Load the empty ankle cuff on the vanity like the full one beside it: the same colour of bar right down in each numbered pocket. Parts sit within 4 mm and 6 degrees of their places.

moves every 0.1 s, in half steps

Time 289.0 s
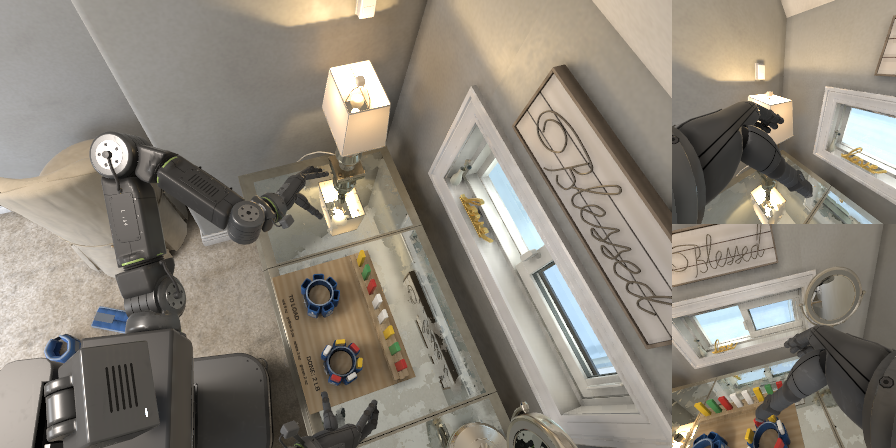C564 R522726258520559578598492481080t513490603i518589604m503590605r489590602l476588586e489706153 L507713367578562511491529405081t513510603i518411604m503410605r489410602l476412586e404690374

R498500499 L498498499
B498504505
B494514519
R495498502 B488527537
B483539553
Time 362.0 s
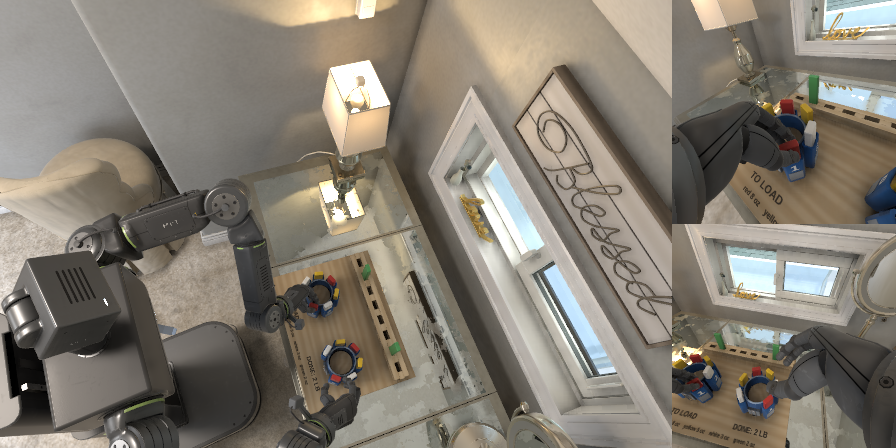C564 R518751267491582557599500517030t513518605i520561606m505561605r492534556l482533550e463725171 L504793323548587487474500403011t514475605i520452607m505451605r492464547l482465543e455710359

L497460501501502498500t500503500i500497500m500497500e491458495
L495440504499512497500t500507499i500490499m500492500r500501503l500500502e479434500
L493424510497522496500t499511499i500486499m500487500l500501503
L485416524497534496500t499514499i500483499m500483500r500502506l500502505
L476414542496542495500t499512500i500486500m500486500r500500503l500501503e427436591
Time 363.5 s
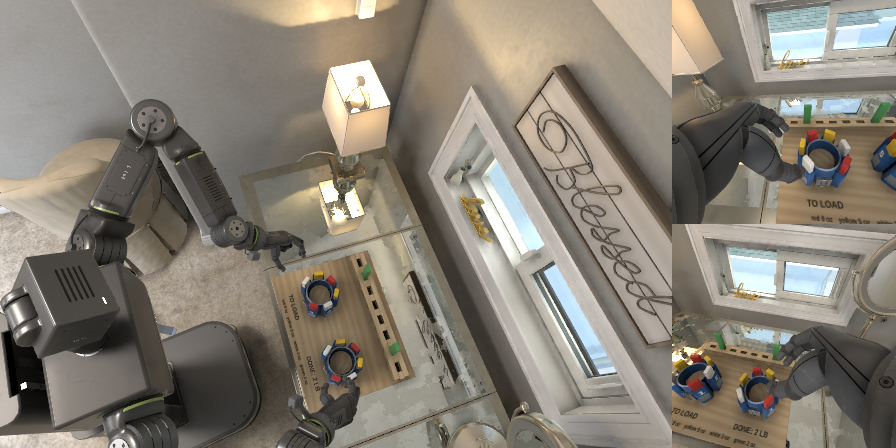C564 R518751267491582557599500517030t513518605i520561606m505561605r492534556l482533550e463725171 L490768346537582457424500435050t513492605i520429606m505429605r492466555l482467550e412698401

hold
hold
hold
hold
hold
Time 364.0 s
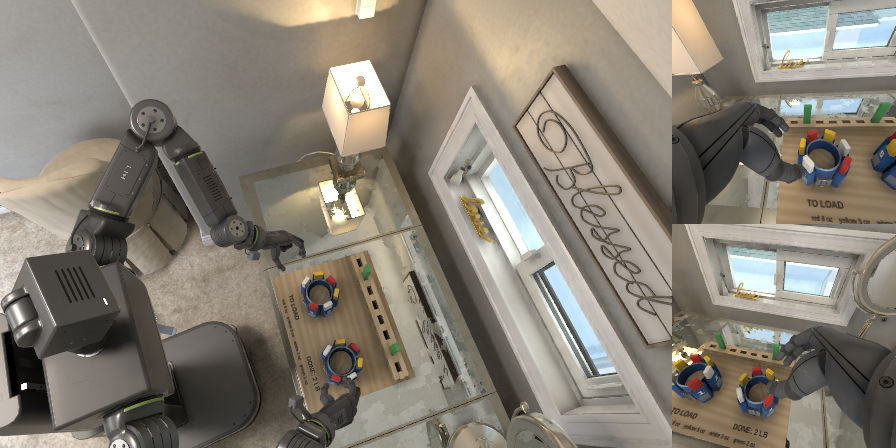C564 R518751267491582557599500517030t513518605i520561606m505561605r492534556l482533550e463725171 L490768346537582457424500435050t513492605i520429606m505429605r492467556l482467550e412698401

hold
hold
hold
hold
hold
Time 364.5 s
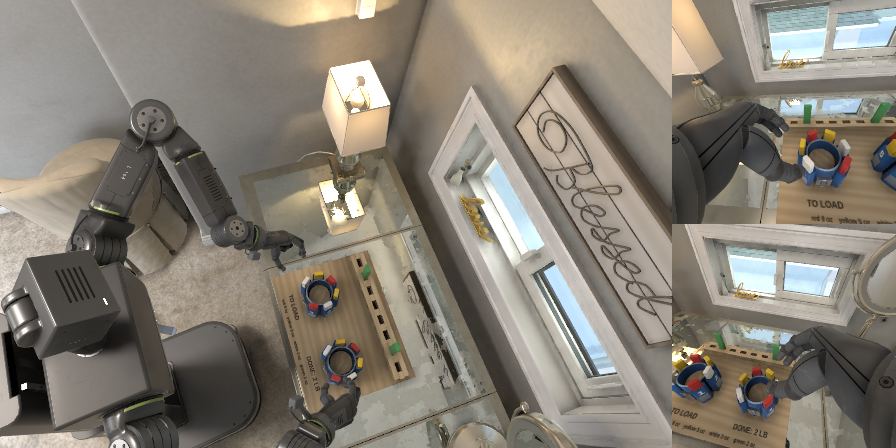C564 R518751267491582557599500517030t513518605i520561606m505561605r492534556l482533550e463725171 L490768346537582457424500435050t513492605i520429606m505429605r492467556l482467550e412698401

done
